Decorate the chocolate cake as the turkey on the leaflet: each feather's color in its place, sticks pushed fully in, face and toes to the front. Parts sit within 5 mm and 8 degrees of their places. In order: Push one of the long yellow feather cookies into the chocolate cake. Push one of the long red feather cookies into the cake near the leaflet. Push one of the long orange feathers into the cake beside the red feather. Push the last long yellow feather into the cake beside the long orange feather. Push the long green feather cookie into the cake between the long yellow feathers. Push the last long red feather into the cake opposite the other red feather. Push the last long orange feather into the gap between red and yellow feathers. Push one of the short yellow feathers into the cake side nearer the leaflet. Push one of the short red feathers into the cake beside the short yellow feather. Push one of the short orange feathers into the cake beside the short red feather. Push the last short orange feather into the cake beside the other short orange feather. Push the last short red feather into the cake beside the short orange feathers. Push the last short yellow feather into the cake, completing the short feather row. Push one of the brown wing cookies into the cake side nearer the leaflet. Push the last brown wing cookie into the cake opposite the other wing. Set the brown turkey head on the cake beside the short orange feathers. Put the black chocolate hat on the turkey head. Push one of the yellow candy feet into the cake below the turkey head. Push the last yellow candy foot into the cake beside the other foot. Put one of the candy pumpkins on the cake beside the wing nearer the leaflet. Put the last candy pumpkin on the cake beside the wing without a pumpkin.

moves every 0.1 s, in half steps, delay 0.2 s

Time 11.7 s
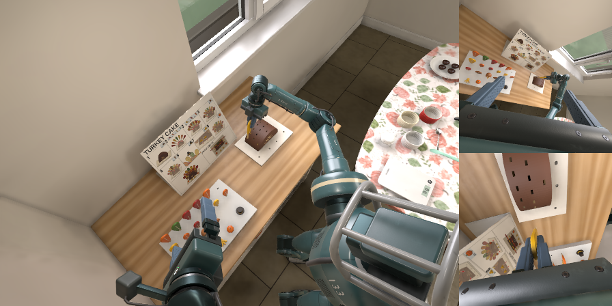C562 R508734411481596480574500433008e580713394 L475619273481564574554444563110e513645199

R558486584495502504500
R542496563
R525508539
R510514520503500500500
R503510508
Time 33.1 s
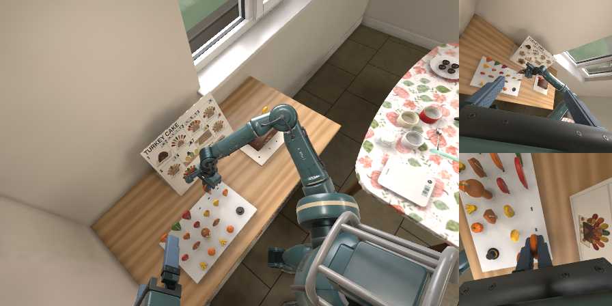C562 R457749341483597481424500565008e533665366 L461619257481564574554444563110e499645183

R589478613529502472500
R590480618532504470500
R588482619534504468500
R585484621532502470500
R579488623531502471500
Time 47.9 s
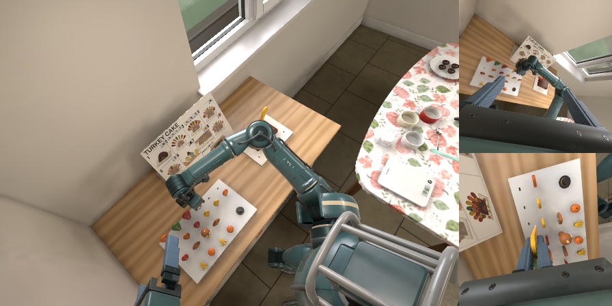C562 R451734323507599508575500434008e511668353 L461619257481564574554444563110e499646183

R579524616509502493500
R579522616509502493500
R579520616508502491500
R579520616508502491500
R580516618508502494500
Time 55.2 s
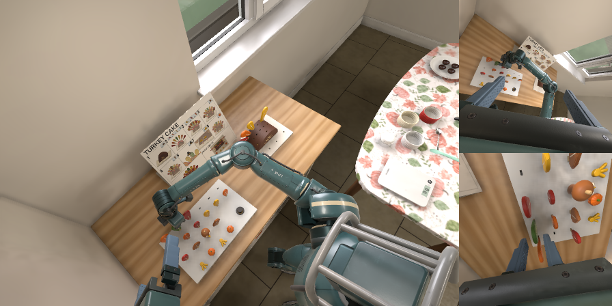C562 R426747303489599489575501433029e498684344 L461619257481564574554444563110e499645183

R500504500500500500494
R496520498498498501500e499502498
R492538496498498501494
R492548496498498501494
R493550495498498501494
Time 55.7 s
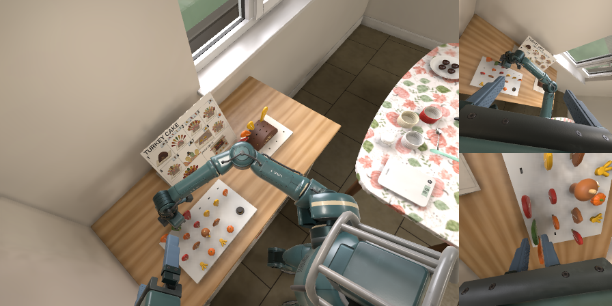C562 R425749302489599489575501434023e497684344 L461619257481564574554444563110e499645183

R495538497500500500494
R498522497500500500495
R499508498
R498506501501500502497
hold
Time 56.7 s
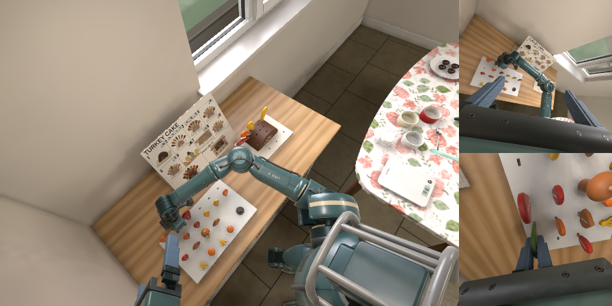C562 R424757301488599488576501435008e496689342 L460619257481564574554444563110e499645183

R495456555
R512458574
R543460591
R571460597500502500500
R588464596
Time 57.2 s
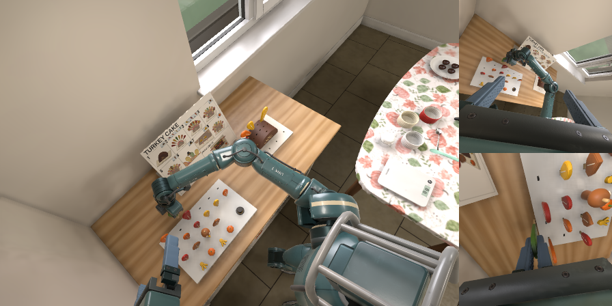C562 R424744315488599488576501435008e499684346 L460619257481564574554444563110e499645183

R594466594e599494577
R597468594e604498568
R598468593499502498500
R596470590
R590472585
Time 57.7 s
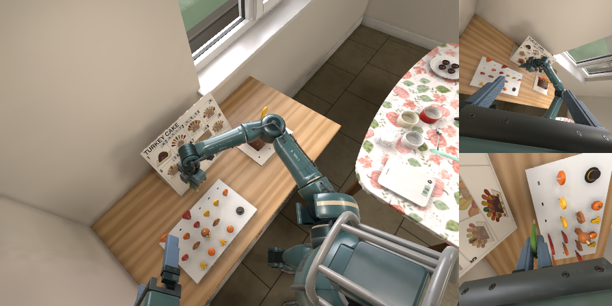C562 R448734341487599488575502434008e524682368 L461619257481564574554444563110e499646183

R572478568
R554484549
R528492526
R509496508
hold
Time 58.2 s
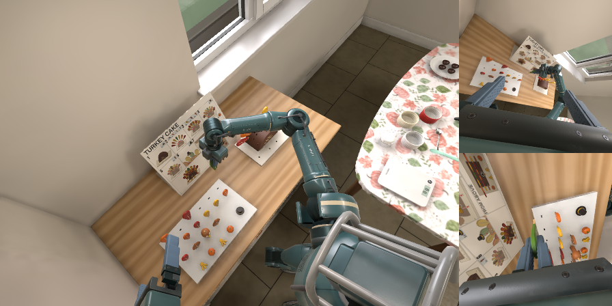C562 R467728359488598488574501433008e546688377 L461619257481564574554444563110e499645183

hold
B499499500
B496495500
B490487500
B483479500
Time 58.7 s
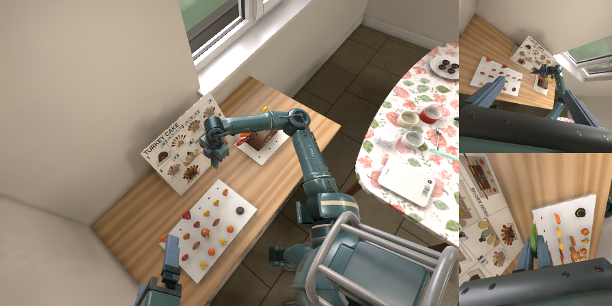C562 R467728360488599488574501433008e547688378 L461619257481564574554444563110e499645183

B479473500
B478472500
B479474500
B483479500
B490487500
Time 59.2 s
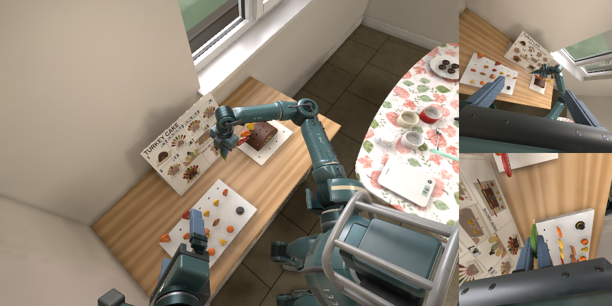C562 R478728372488599488574501433008e556688388 L471619269481564574554444563110e509645194

hold
hold
hold
R500500500
hold
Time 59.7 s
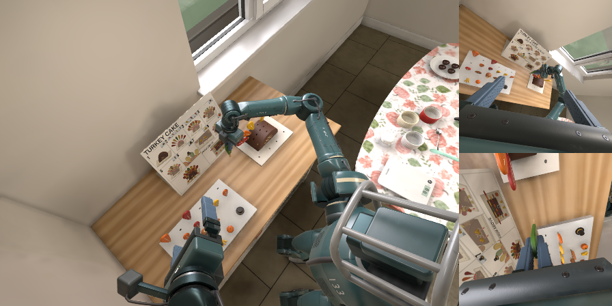C562 R481728376488599488574501433008e561689394 L475619273481564574554444563110e514645200

hold
R500500500
hold
hold
hold
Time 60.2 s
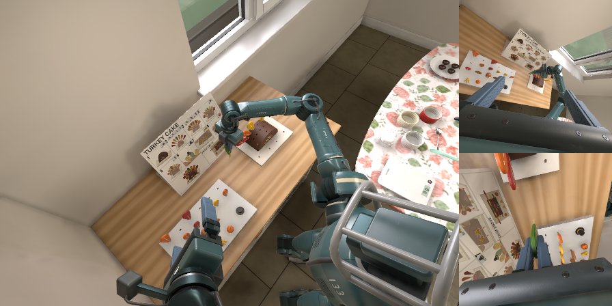C562 R481728376488599488574501433008e561688394 L475619273481564574554444563110e514645200

R520498520
R545496544
R566492568
R581492584
R588492593500502500500
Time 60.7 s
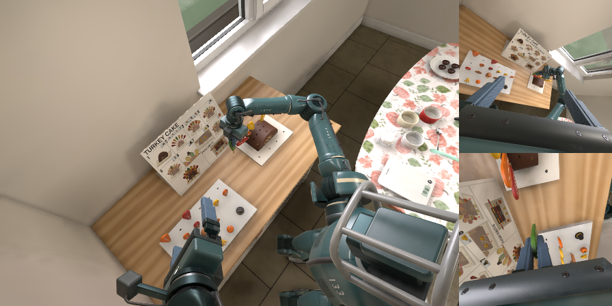C562 R488727383488599488574501433008e565691395 L475619274481564574554444563110e514645200

R592494598500504500500
R589496600
R579498598
R558506590499502498500e519518495
R532516577
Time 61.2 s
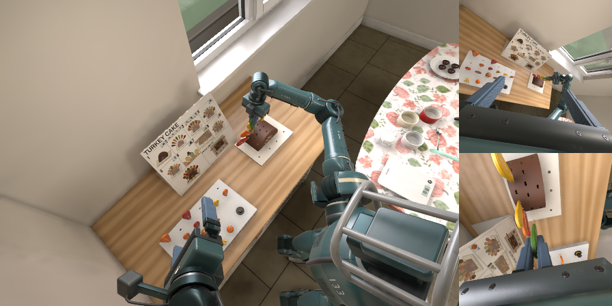C562 R511726409487598488573501432008e583701396 L475619274481564574554444563110e514645200

R510526555
R499530534
R495522517
hold
hold
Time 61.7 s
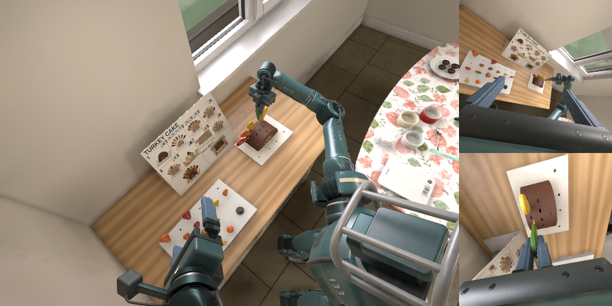C562 R517731424488598488573500431008e585702395 L475619274481564574554444563110e514645200

hold
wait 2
R498504501
R497508502
R496510501
R496510501
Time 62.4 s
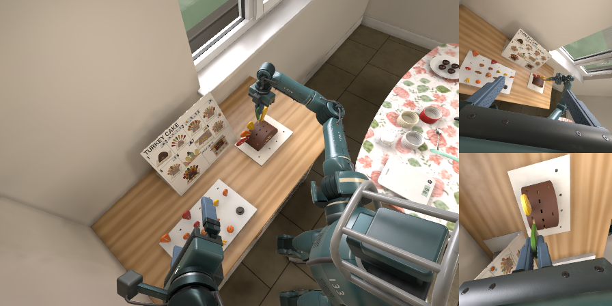C562 R516732425488599488573501431008e585702396 L475619274481564574554444563110e514645200

R496510501
R497510502501502502500
R498512501
R500512500500500500500
R500512500
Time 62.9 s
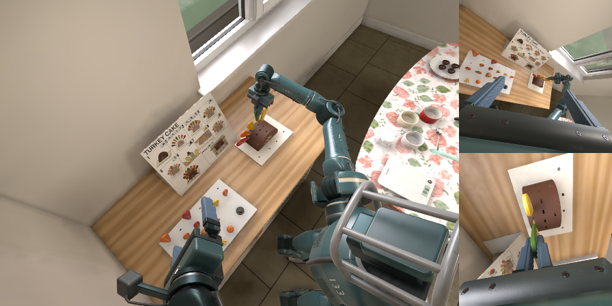C562 R515735425487599489572501431008e585702396 L475619274481564574554444563110e514645200

R500510500
R500510500
R500512500
R500512500
R500512500
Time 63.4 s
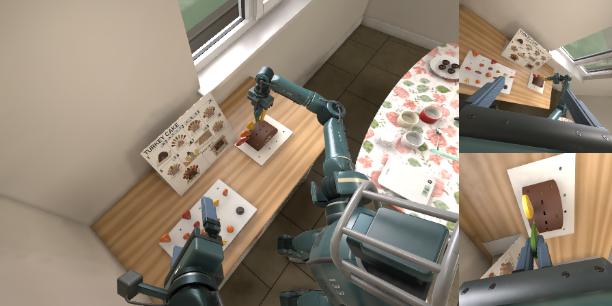C562 R515738425488599489572501431008e585702395 L475619274481564574554444563110e514645200

R500512500
R500512500
R500510500
R500510500
R500512500
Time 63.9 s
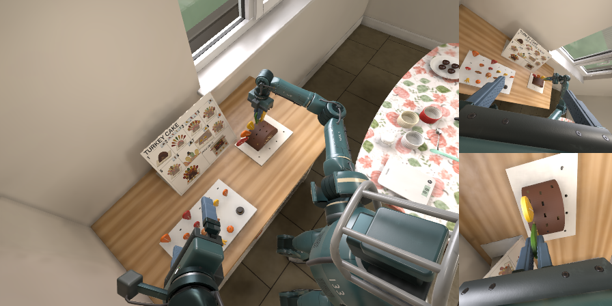C562 R515741425487599489572501431008e586703395 L475619274481564574554444563110e514645200

R500512500
hold
hold
R500502500500500500525
hold
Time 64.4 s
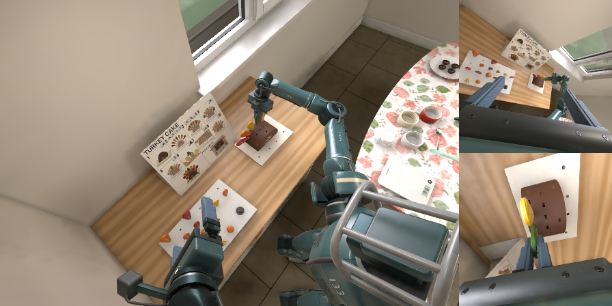C562 R515744425487599489572501431008e587703395 L475619274481564574554444563110e514645200

hold
hold
hold
hold
hold
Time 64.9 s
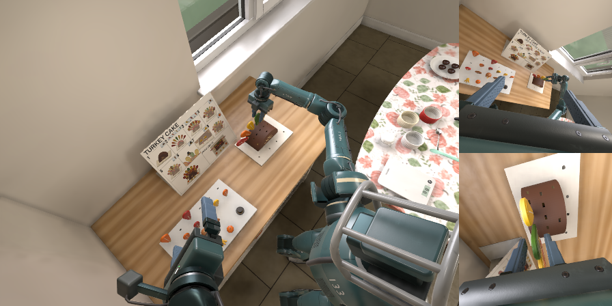C562 R515744425487599489572501431033e587703395 L475619274481564574554444563110e514645200

hold
R500496500
R502474503
R505448506
R504444502
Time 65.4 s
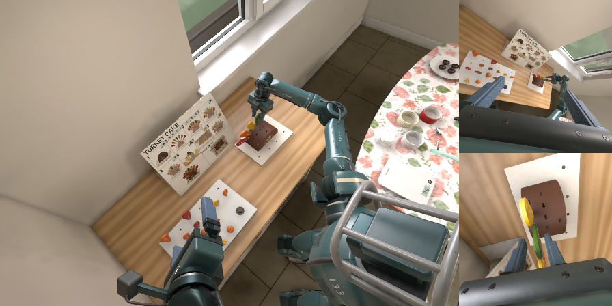C562 R516744425487599489572501431033e587703395 L475619274481564574554444563110e514645200

R499454493
R484468470503506500500
R466482443504514502500e497504500
R448494414505524503500e497508500
R436502395508532507500
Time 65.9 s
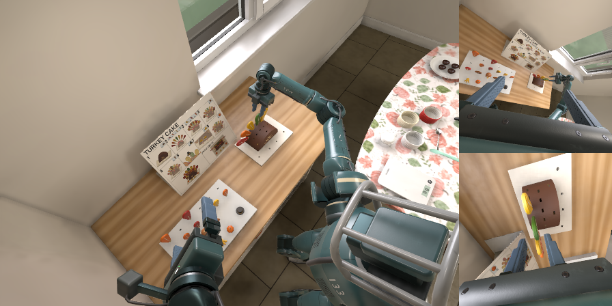C562 R515731423487599490571502430033e585701396 L475619274481564574554444563110e514645200

R428508386509538508500
R427512384509542511500
R426514383507548515500
R425514386505550516500
R425516386505550519500
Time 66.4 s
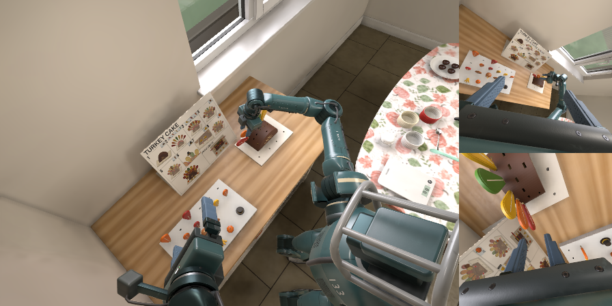C562 R498732396479598502546512412033e581700396 L475619274481564574554444563110e514645200

R424516387504552522500e411452491
R424516384504552525500
R424514387503552526500
R425518386501550527500
R424514387499548528500
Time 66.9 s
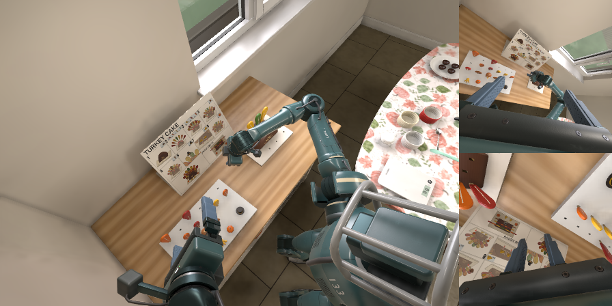C562 R478736364466592520499520402033e560689394 L475619274481564574554444563110e514645200

R425514386498544530500
R425516386496542531500e375482402
R425518386496538531500
R427518387497532528500
R432520401497526522500
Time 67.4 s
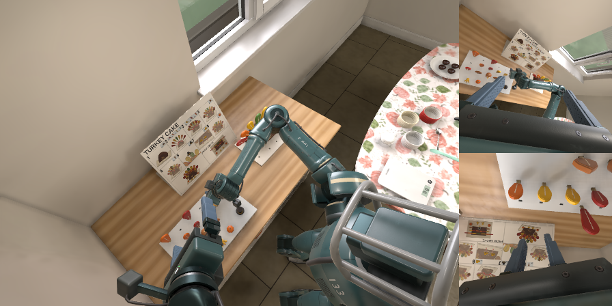C562 R459741333456583535454514412033e525681374 L475619274481564574554444563110e514645200

R439522419496520518500
R453524450499510511500
R466524479499504506500
R480516498
hold
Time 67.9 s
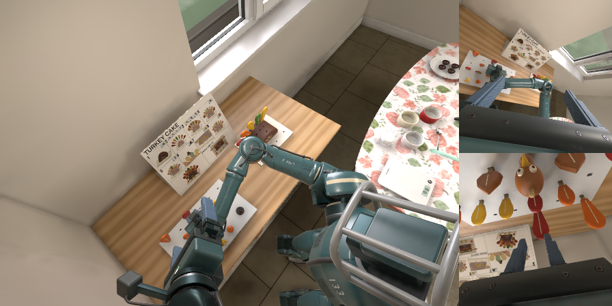C562 R442747309450575544435502424033e505686348 L475619273481564574554444563110e514645200

hold
hold
R500500500500500500518
hold
hold
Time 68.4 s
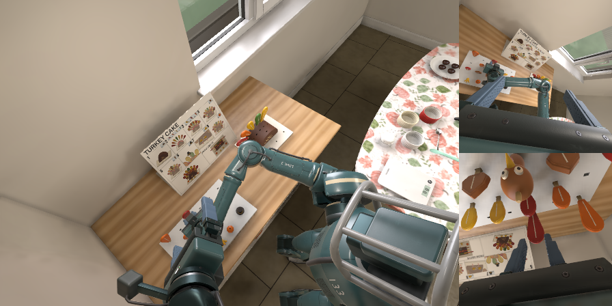C562 R440749308450575544435501424033e504687346 L475619274481564574554444563110e514645200

hold
R498502501
R490512510
R481526518498498501500
R476536524
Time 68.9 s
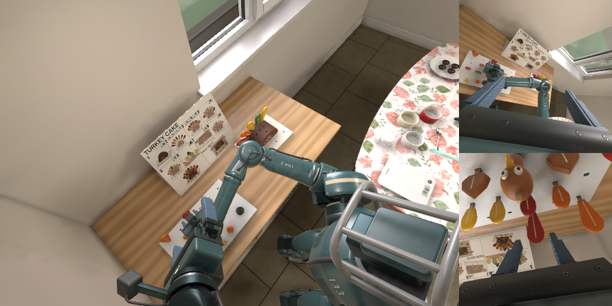C562 R439749308450575544434501424051e504687346 L475619274481564574554444563110e514646200

R474538525
R481530518
R488516507
R494506502
hold
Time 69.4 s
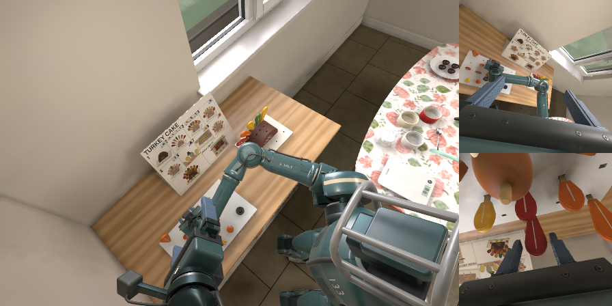C562 R434757314449575543435500424051e504692348 L475619274481564574554444563110e514645200

hold
hold
R500500500500500500494
hold
R500500500500500500494
hold
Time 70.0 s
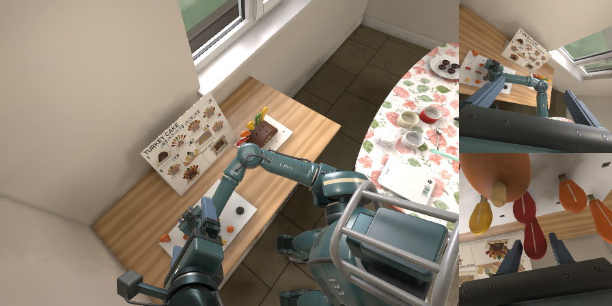C562 R433758314449575543435500424046e504693347 L475619274481564574554444563110e514645200

R500500500500500500494
hold
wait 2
R500500500500500500494
hold
hold
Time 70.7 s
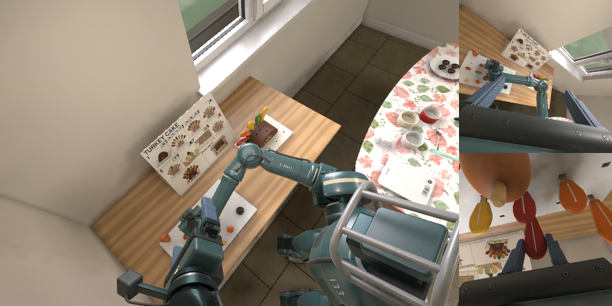C562 R433758314449575543435500424038e504693347 L475619274481564574554444563110e514645200

R500478500
R501458502
R510454513e511468517
R522466528498500501500
R539474556497502505500
R556478581493502508500
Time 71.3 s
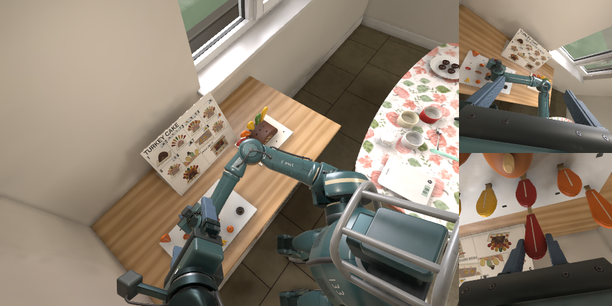C562 R434750316449574543435500424038e505689349 L475619273481564574554444563110e514646200

R568480599490502510500
R574484607490502513500
R575488609488502514500e622504610
R578490609487502516500
R577488608484502515500
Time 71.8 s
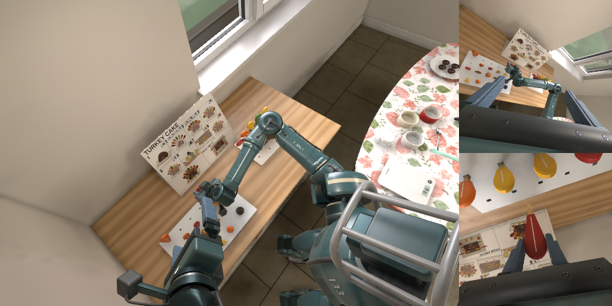C562 R451745340442573538435487425038e523686375 L475619274481564574554444563110e514646200

R578490609484502515500
R580490608485502517500
R583490605484504518500
R589488603481504518500
R591488596481502518500e675564467
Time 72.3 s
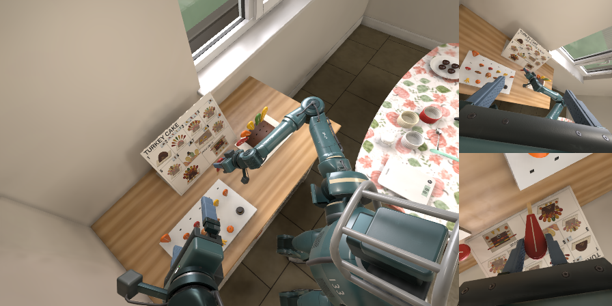C562 R472742369432568528438467429038e566695395 L475619274481564574554444563110e514645200

R597490591481502518500
R600490585481502518500
R605490585480500516500e627522426
R602490585481500518500e604514426
R600492589481500518500e578524431
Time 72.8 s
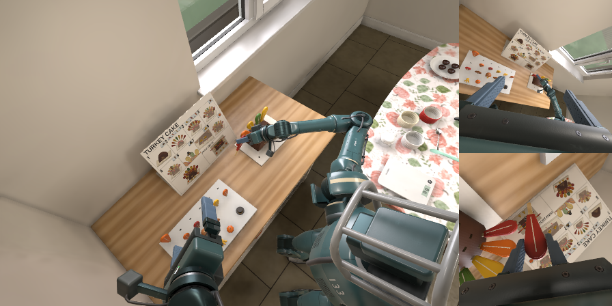C562 R494738392423561519443447438038e612709386 L475619274481564574554444563110e514645200

R596494590482500516500e545544444
R594498591482498516500e522556457
R591502594484498515500e503552475
R587510597483498514500e485544494
R582520601484498512500e471534512
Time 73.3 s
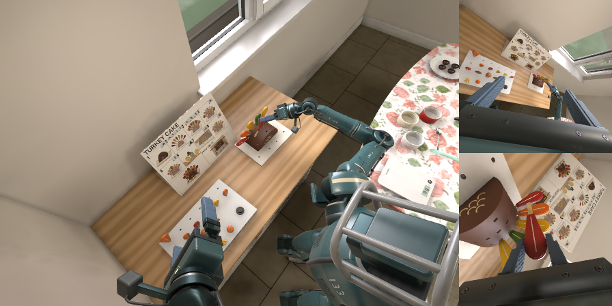C562 R524737420414549509453427450038e630719370 L475619274481564574554444563110e514645200

R568536599486500511500e460524526
R554552598487500510500
R532560589491500507500
R511560575494500505500
R494548548497500502500
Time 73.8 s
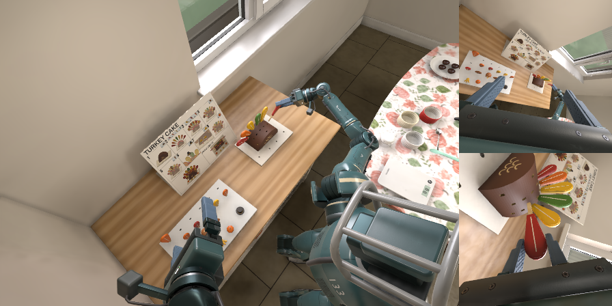C562 R543746446408540502463416461038e621727374 L475619274481564574554444563110e514645200

R487536523
R489520506499502498500
hold
hold
hold
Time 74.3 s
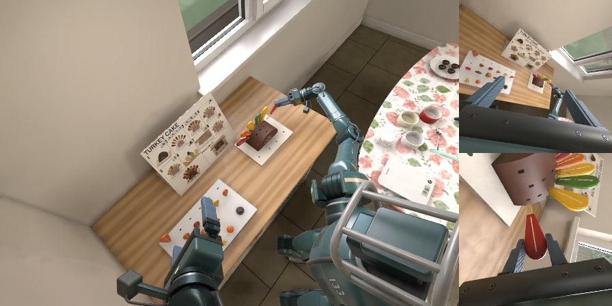C562 R541755455408538501464414464038e609728382 L475619274481564574554444563110e514645200

R499500498
R498504497501500502500
R496506495500500503500
R495506494
R495504494
R495504494
